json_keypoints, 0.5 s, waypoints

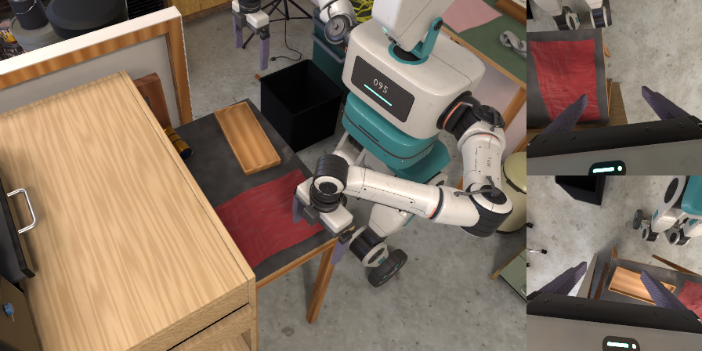R 255 -432 188, 0 1 -100, 2 100 1, 128. L 510 183 153, 0 0 -100, 0 100 0, 128. Base. Camera 906 488 1064, -36 -47 -81, -80 60 1
{"right": {"points": [255.0, -432.8, 307.8, 253.7, -506.2, 187.4, 256.5, -358.2, 188.2]}, "left": {"points": [510.5, 183.3, 273.5, 510.5, 257.3, 153.4, 510.5, 109.3, 153.5]}, "base": [0.0, 0.0, 0.000]}

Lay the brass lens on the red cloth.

{"right": {"points": [307.8, -440.3, 256.1, 280.4, -480.4, 123.8, 356.0, -356.6, 153.4]}, "left": {"points": [510.6, 183.2, 273.3, 510.6, 257.2, 153.3, 510.7, 109.2, 153.3]}, "base": [-0.1, 0.0, 0.000]}
